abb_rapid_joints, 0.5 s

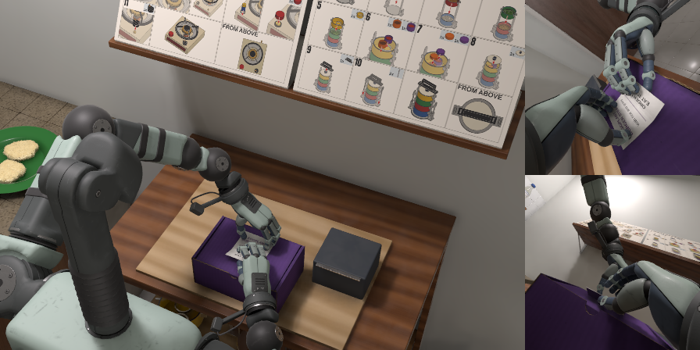R joints 51 40 69 121 -65 17 -131, 450 0 117, 62 65 -44, 52 8 85, 16, tips 13 25 105, 18 53 105, 3 53 105, -10 54 102. L joints 121 7 27 86 -12 -32 -76, 514 0 107, 2 -1 -100, 1 100 -1, 44, tips 11 -11 104, 18 -68 105, 4 -68 105, -10 -68 102. Torso joints 740. Base. Camera -394 -485 1286, 64 33 -69, 45 -89 -1
T_ROB_R: MoveAbsJ [50.9,40.1,69.4,121.2,-64.9,16.7,-130.9], vmax, fine, tool0;
T_ROB_R: g_MoveTo 15.8;
T_ROB_R: Set_thumb [12.6,24.9,104.7];
T_ROB_R: Set_index [17.9,53.5,105.0];
T_ROB_R: Set_middle [3.3,53.2,105.2];
T_ROB_R: Set_ring [-10.1,53.8,102.2];
T_ROB_L: MoveAbsJ [121.3,7.3,27.3,86.3,-12.0,-32.0,-76.1], vmax, fine, tool0;
T_ROB_L: g_MoveTo 44.3;
T_ROB_L: Set_thumb [11.4,-10.8,104.0];
T_ROB_L: Set_index [17.8,-67.5,105.4];
T_ROB_L: Set_middle [3.8,-67.7,105.1];
T_ROB_L: Set_ring [-10.5,-68.3,102.4];
Set_torso [739.5];
Set_base [0.0,0.0,0.0];

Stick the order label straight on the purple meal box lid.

T_ROB_R: MoveAbsJ [49.6,40.5,68.5,124.3,-66.8,16.3,-134.7], vmax, fine, tool0;
T_ROB_R: g_MoveTo 16.0;
T_ROB_R: Set_thumb [12.3,24.8,104.7];
T_ROB_R: Set_index [17.9,53.7,105.0];
T_ROB_R: Set_middle [3.3,52.5,105.2];
T_ROB_R: Set_ring [-10.1,53.9,102.2];
T_ROB_L: MoveAbsJ [122.4,7.4,27.3,87.0,-11.6,-32.6,-75.7], vmax, fine, tool0;
T_ROB_L: g_MoveTo 45.4;
T_ROB_L: Set_thumb [10.9,-10.8,104.8];
T_ROB_L: Set_index [17.7,-67.7,105.6];
T_ROB_L: Set_middle [4.1,-69.6,105.2];
T_ROB_L: Set_ring [-10.5,-69.0,102.4];
Set_base [-0.1,0.0,0.0];
